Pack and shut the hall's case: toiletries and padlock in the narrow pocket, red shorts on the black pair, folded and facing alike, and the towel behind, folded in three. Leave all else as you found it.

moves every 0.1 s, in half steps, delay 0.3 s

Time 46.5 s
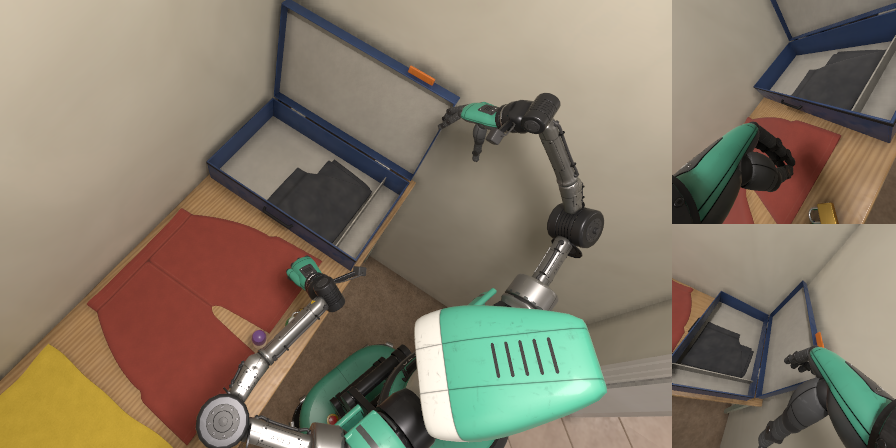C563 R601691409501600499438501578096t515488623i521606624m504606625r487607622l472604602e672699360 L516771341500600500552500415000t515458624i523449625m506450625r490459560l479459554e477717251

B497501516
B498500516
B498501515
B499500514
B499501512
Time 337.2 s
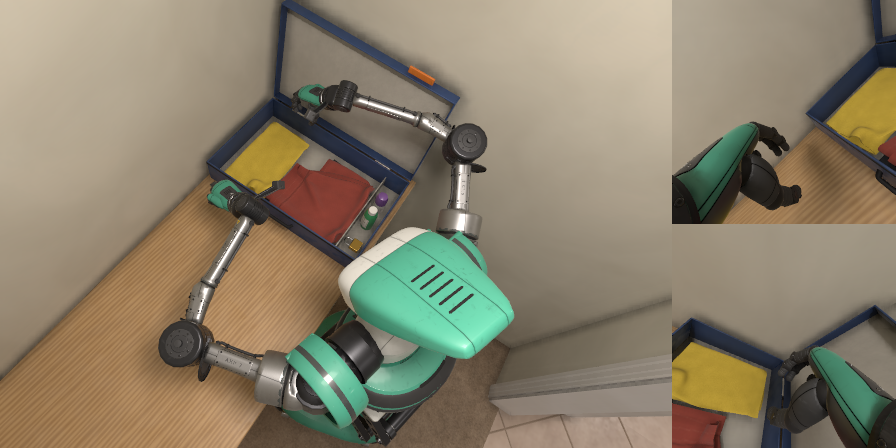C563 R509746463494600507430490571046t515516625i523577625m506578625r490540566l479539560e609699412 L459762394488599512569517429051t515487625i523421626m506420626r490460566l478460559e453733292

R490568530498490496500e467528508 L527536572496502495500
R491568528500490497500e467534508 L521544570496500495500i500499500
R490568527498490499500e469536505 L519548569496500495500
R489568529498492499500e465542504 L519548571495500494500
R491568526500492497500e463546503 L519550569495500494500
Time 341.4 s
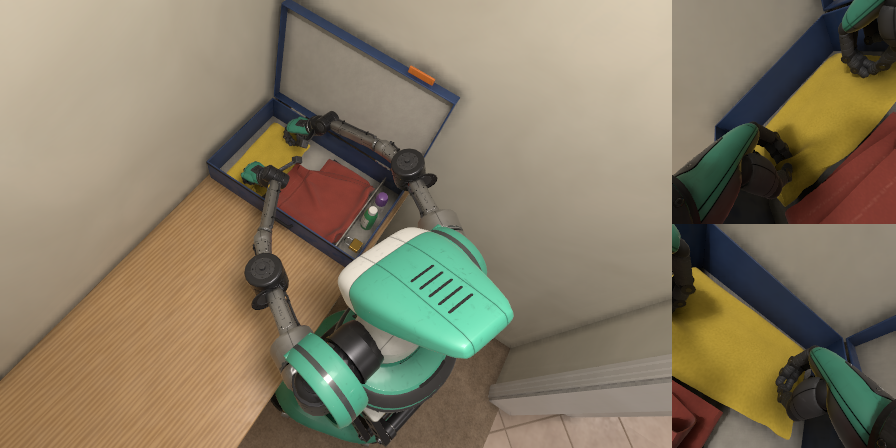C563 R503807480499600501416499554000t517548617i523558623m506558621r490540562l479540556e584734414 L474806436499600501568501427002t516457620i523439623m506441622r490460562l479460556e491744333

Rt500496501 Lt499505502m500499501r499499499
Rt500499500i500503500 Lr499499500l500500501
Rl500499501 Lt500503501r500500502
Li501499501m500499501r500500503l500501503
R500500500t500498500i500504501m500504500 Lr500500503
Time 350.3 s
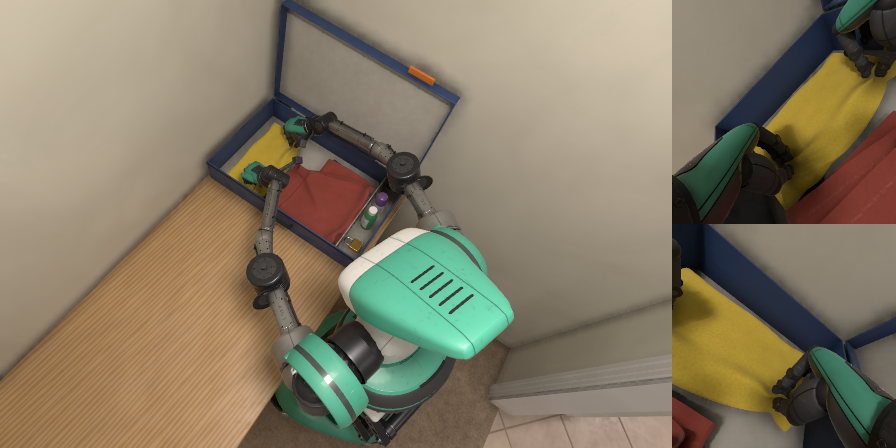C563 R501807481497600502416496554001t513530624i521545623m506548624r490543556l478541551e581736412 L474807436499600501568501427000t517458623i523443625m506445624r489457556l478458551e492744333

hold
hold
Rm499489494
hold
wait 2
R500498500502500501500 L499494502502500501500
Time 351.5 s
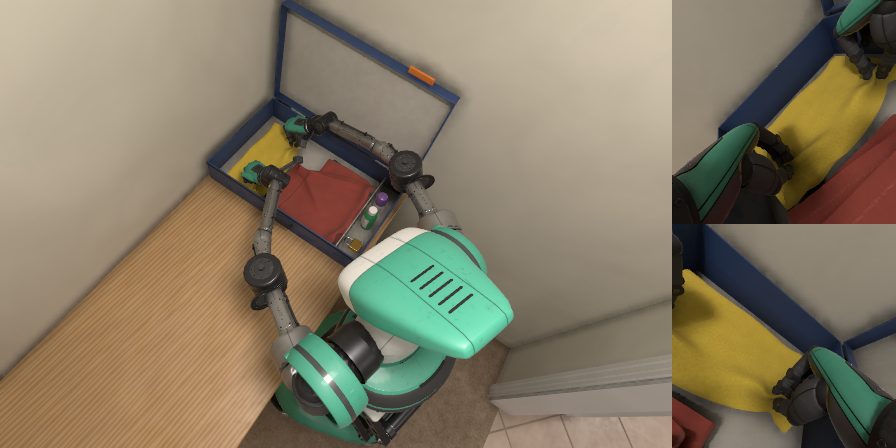C563 R501806482496600503416495554001t513529625i522543623m504547624r490543556l478541551e582735413 L474805436497600503568504427000t517458623i523443625m506445624r489457556l478458551e490744333

R496472502508500513500 L496474502510500510500
R495472504508500513500i496493497 L493476502512500511500
R495474504508500513500e519486504 L493476502513500509500
R496474502508500513500 L494478501511500508500
R496476502508500513500 L497478500510500510500
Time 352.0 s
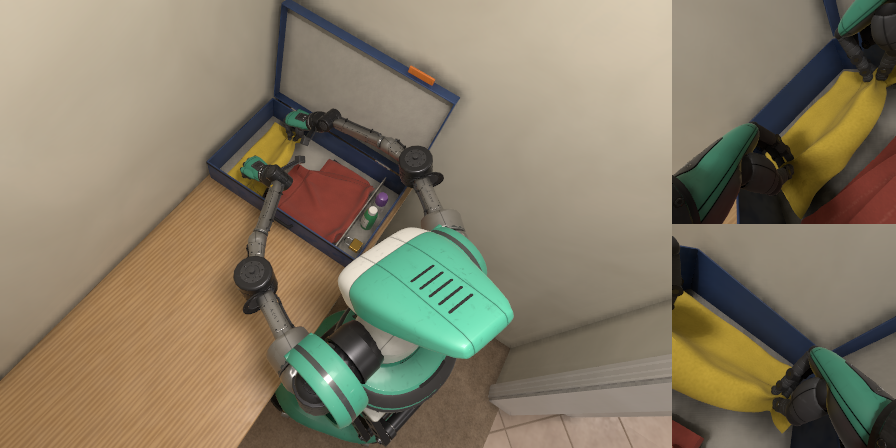C563 R499798483486599509417483553000t513530625i524543623m504547624r490543556l478541551e589732415 L472797437488599511568516428000t517458622i524443625m506445624r489457556l478458551e484742330

R497480500507500510500 L496482502508500509500
R496482502506500509500 L496486502508500506500
R497488500 L497490500506500505500
R500494500502500504500 L498494499
hold
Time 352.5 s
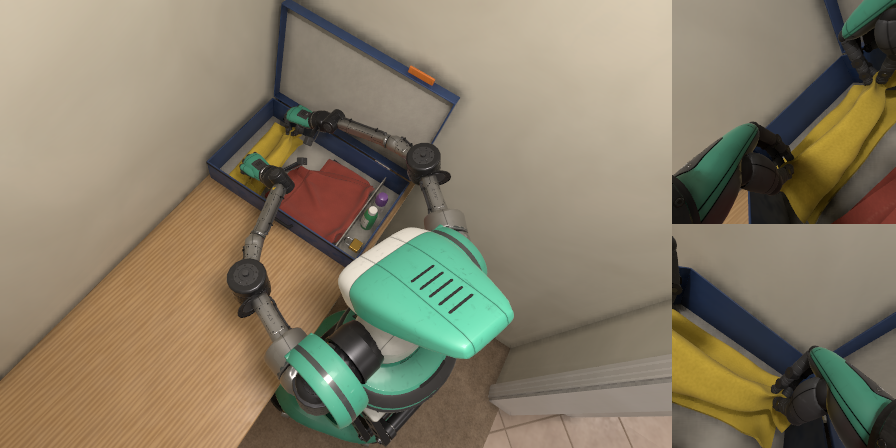C563 R498792484476596516419471552000t513531625i524544624m504548625r490543556l478541551e594729416 L470792438480596521566528430000t517458622i524443625m506445624r489457556l478458551e481741328

hold
hold
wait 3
R497494500502500501500 L499494502503500502500
R495490504504500505500 L496488502504500505500
R492484504506500509500 L492482504507500508500
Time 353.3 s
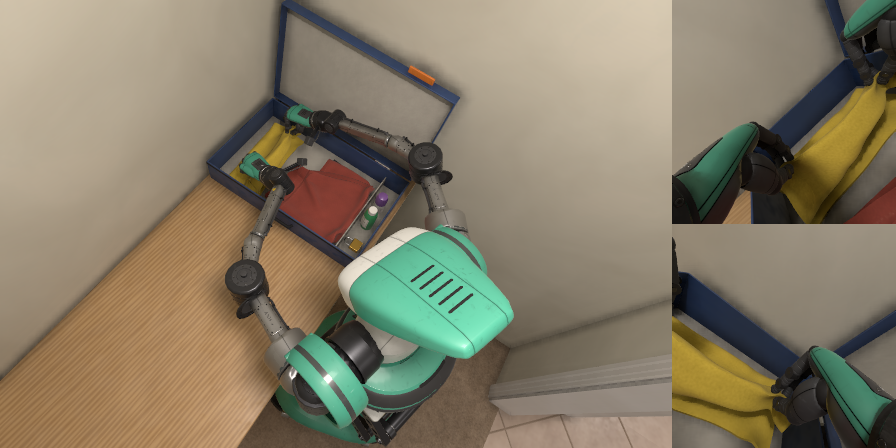C563 R497791484474595517420469551000t513531625i524544624m504548625r490543556l478541551e595728416 L470791438479595523565531431000t517458622i524443625m506445624r489457556l478458551e480741327

R492480504507500510500 L491478506508500509500
R491474506508500513500 L489476504511500508500e491490498
R489474504508500513500 L488472506512500511500e491488496
R488474506508500513500 L485472507513500512500e492490497
R487474508509500514500 L487474508512500511500
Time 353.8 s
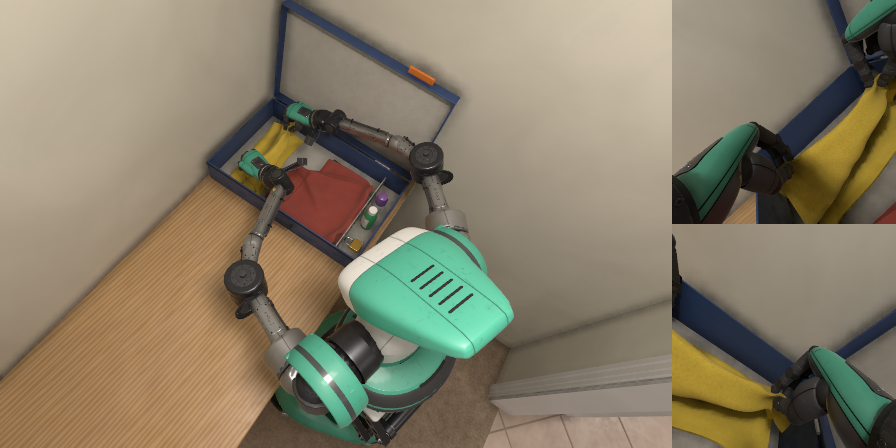C563 R495787485468592521422462550000t513531625i524544624m504548625r490543556l478541551e595728416 L468787440474593527563538433000t517458622i524443625m506445624r489457556l478458551e479740327

R488474509509500514500 L484474508512500511500
R487478508509500514500 L484476508512500511500
R483478510509500514500 L483476510513500512500
R480480510509500514500e495532496 L482478511513500512500
R477480511509500514500e492554494 L479480512513500512500
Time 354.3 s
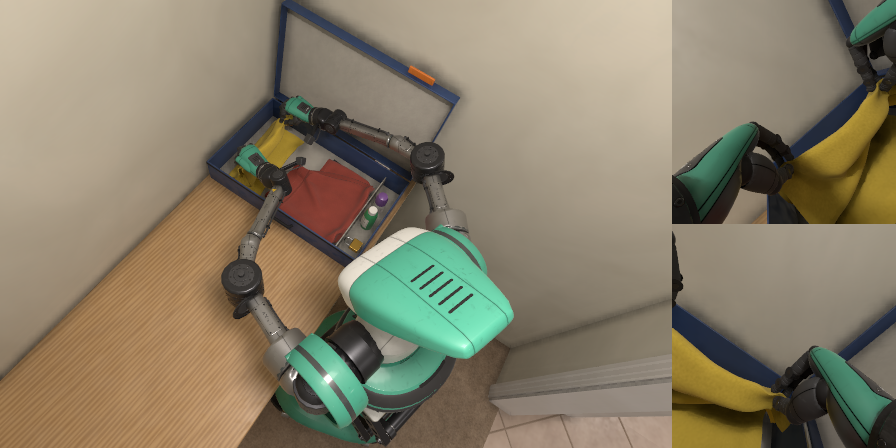C563 R492781487457586527428449547000t514531624i525545624m504548625r490543556l478541551e596728416 L464780442465586537559551437000t517457622i524443625m506445624r489457556l478458551e477738326

R478484513511500516500e488566489 L479482512512500511500
R476482512511500516500 L479482512512500511500
R483486513509500514500 L479484512513500509500
R484486511509500512500 L480486510511500508500
R490490510507500510500 L486488509508502509500
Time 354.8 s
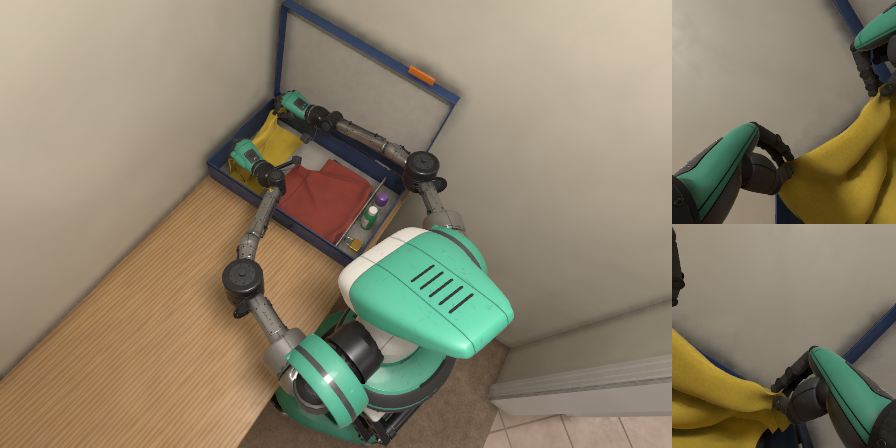C563 R486776490447577534435437542000t514532624i525545624m504548625r490543556l478541551e594738415 L458775445456577546553563444000t517457622i524443625m506445624r489457556l478458551e478738326

R490488507506500509500 L490490507507500508500
R494494505505500506500 L492492504506500505500
hold
hold
L500498500
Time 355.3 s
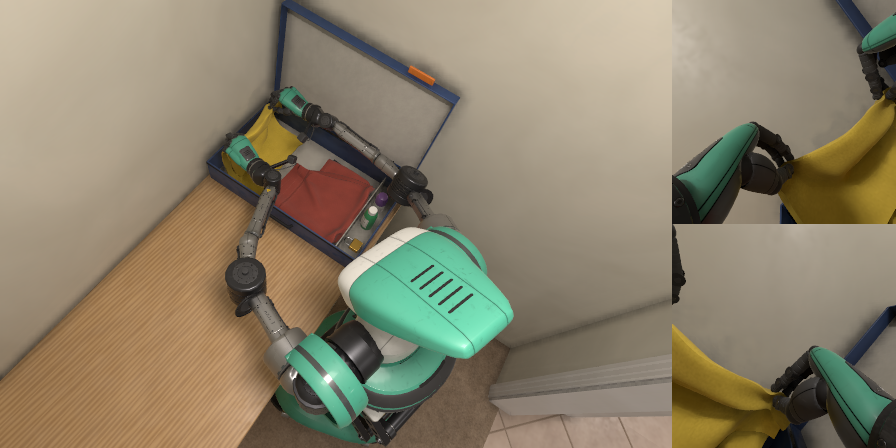C563 R482773493440570538441429538000t514532624i525545624m504548625r490543556l478541551e588750411 L454771448451570552548571449000t517457622i524443625m506445624r489457556l478458551e479739327

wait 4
L501494498
L501490498503500502500
R500500500 L498488499504500505500
L498488499504500505500
R498502499 L498484499505500504500
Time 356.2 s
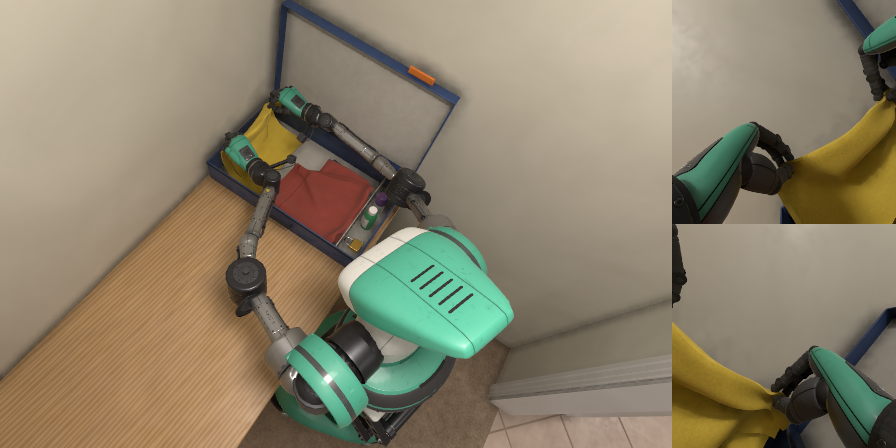C563 R482773493439569539441428537000t514532624i525545624m504548625r490543556l478541551e586752410 L454771448451569553547572450000t517457622i524443625m506445624r489457556l478458551e479739327

L500484500505500504500
R501500498 L500486500
R503500500 L500490500503500502500
hold
hold
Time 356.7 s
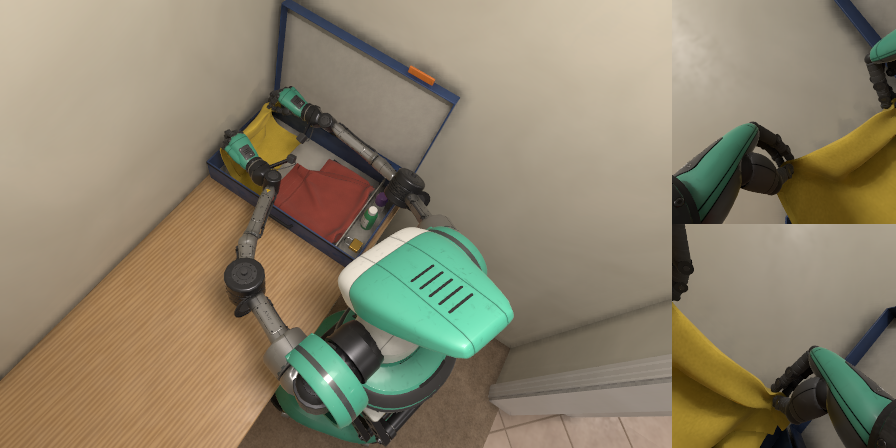C563 R482773493439569539441428537000t514532624i525545624m504548625r490543556l478541551e586752409 L453767448448565555545576452000t517457622i524443625m506445624r489457556l478458551e478738327

hold
hold
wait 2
R498504499497500498500 L504504498497500498500
R500512497495500494500 L507508498492500494500
R500518497493500490500 L508512496490500490500
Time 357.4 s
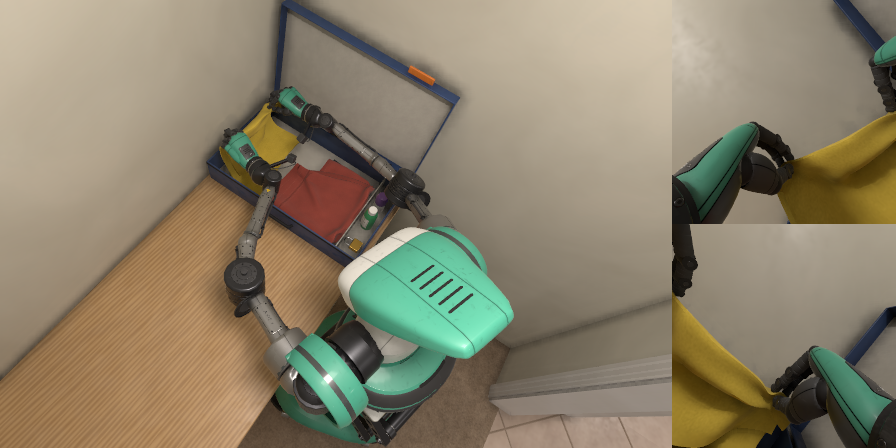C563 R482773493439569539441428537000t514532624i525545624m504548625r490543556l478541551e586752409 L453766448447564556544577453000t517457622i524443625m506445624r489457556l478458551e478738327

R502524497492502487500 L511514496488500489500
R504528498491502486500 L514518495485500487500e500492503
R504530498489500484500 L516522495483500485500e502490504
R505530496487500483500 L519522491483500485500
R509528494490500483500 L521524488483500485500
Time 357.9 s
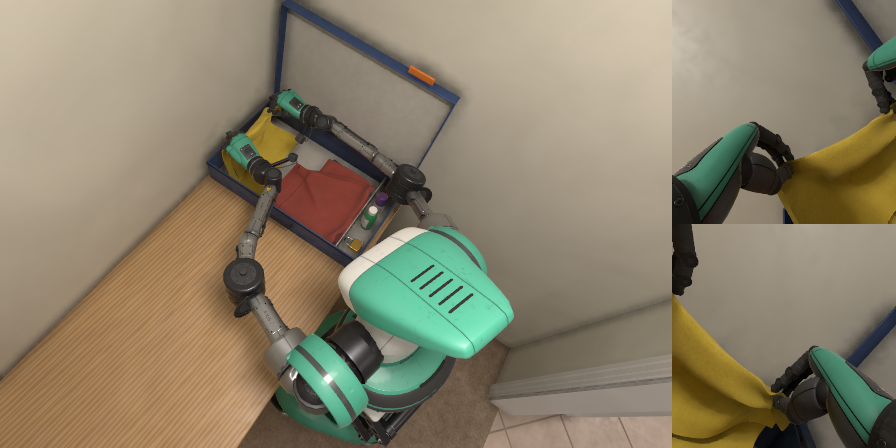C563 R482778493445576536436435541000t514532624i525545624m504548625r490543556l478541551e586748411 L455769447452572550549570448000t517457622i524443625m506445624r489457556l478458551e478738327

R514524491490500483500 L522526487483500485500
R518524489490500483500 L528528486485500484500
R521522488489500482500 L529528484485500484500
R524522488489500482500 L527530483482500484500
R525522486487500483500e514480508 L526534482482500484500
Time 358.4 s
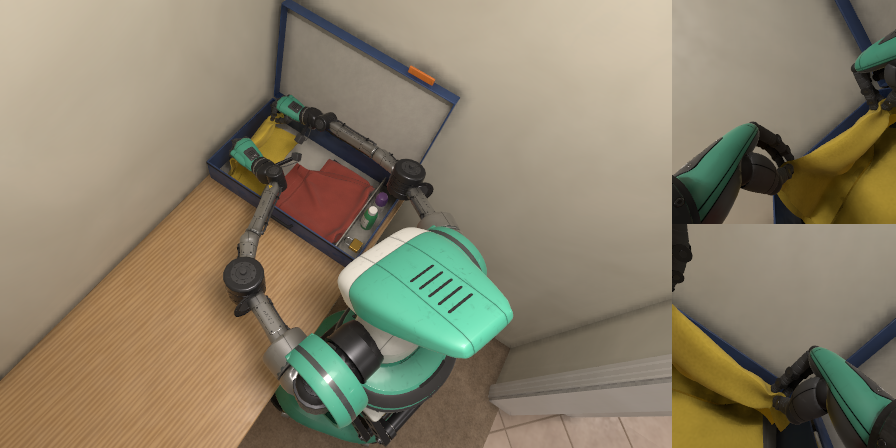C563 R485786491457586528428449547000t514532624i525545624m504548625r490543556l478541551e585744412 L461777445463584539558554439000t517457622i524443625m506445624r489457556l478458551e478737327

R526522485489500484500e515482506 L527536483483500485500
R523518485491500486500 L525532483487500488500
R522514487492500487500 L519526487488500489500
R516512489493500490500 L516524489490500490500
R512508494495500494500 L510516493493500492500
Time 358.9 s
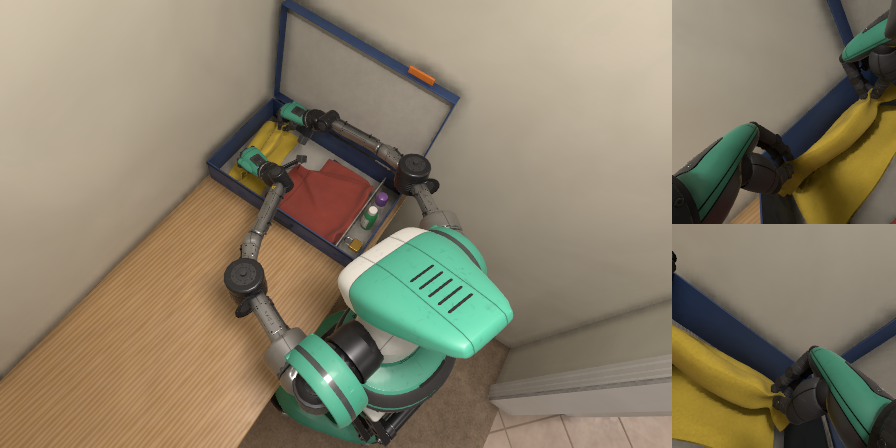C563 R492792487470594519421465551000t514532624i525545624m504548625r490543556l478541551e588740414 L468786440475593526564536432000t517458622i524443625m506445624r489457556l478458551e479739327

R508504496498500496500 L506508495495500496500
hold
hold
hold
hold
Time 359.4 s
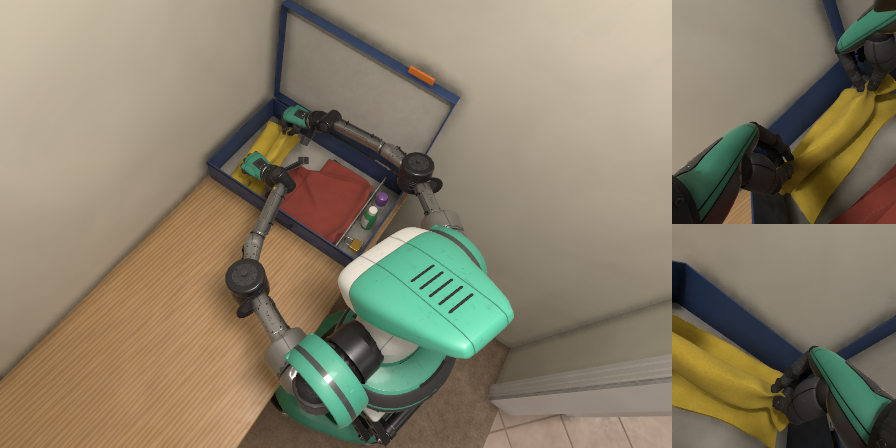C563 R495795485477596515419472552000t514532625i525545624m504547625r490543556l478541551e591739414 L472790438481596520566527430000t517458622i524443625m506445624r489457556l478458551e480740327

hold
R502504497497500498500 L502506497498500499500
R505510496 L506514495497500498500
R508516496496500495500 L510524493496500495500
R511520496498500493500 L510530493496500495500
R509522494498500493500 L510532493496500495500
R509522494498500496500 L510530493497500498500
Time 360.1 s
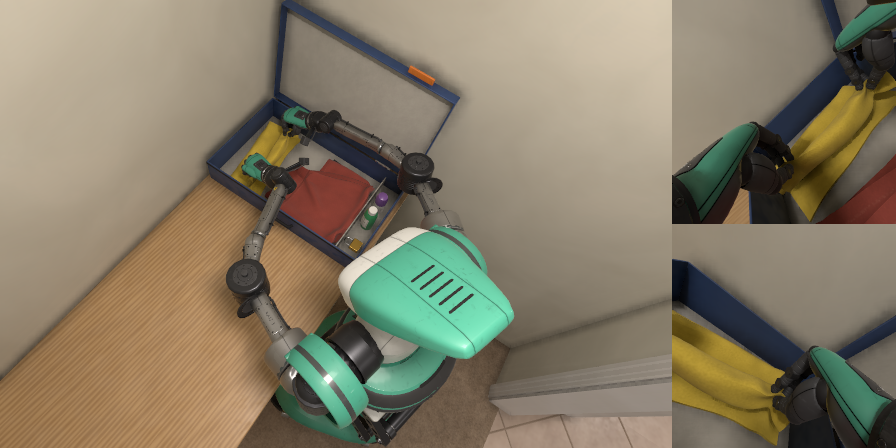C563 R496796485478596514419474553000t514532625i525545624m504547625r490543556l478541551e591739414 L473792437482597518566526430000t517458622i524443625m506445624r489457556l478458551e480741327

R509522494497500498500 L510532493497500498500e504506501
R509522494 L509532494
R506520495 L508526496
R504514498 L505520496
R501506498 L502510497
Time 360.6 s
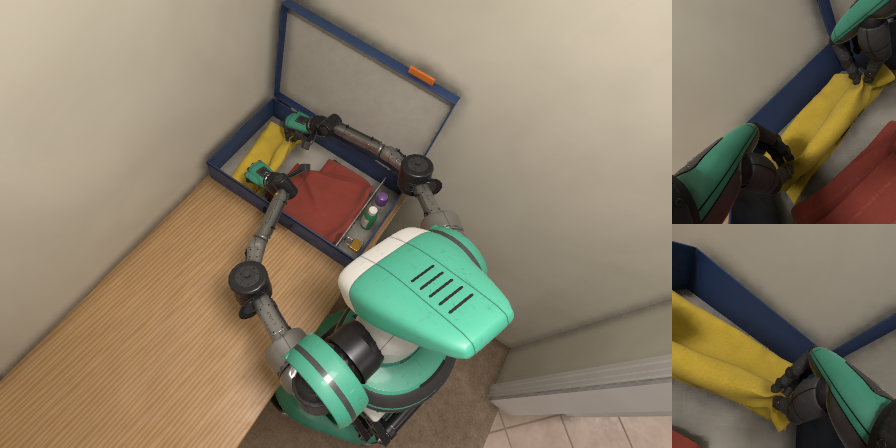C563 R498802483482598511418478553000t514532625i525545624m504547624r490543556l478541551e591740414 L475801435485598515567521429000t517458622i524443625m506445624r489457556l478458551e481744327

L501504498498500499500
R500500500500500497500
hold
hold
hold
